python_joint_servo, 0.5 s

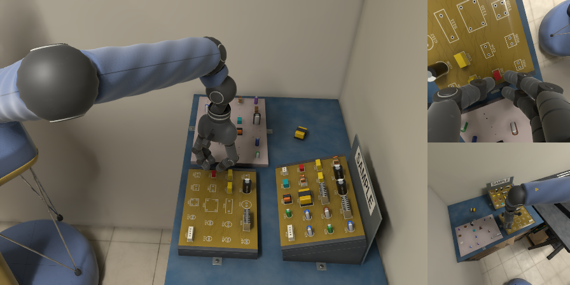R joints 12 123 -24 119 -66 26 9, 449 -681 58, -2 5 -100, -25 97 6, 13, tips 0 -18 177, 15 17 179, -15 16 178. Torso joints 548. Base. Camera -195 -1270 928, 55 50 -67, 68 -73 0
arm.servo_j([0.206, 2.141, -0.415, 2.076, -1.144, 0.457, 0.160])
arm.gripper.move(0.013)
arm.move_thumb(0.000, -0.018, 0.177)
arm.move_index(0.015, 0.017, 0.179)
arm.move_middle(-0.015, 0.016, 0.178)
torso.move(0.548)
base.move(0.000, 0.000, 0.000)

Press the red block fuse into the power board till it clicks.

arm.servo_j([0.238, 2.140, -0.438, 2.096, -1.141, 0.473, 0.166])
arm.move_index(0.015, 0.018, 0.178)
arm.move_middle(-0.015, 0.017, 0.178)
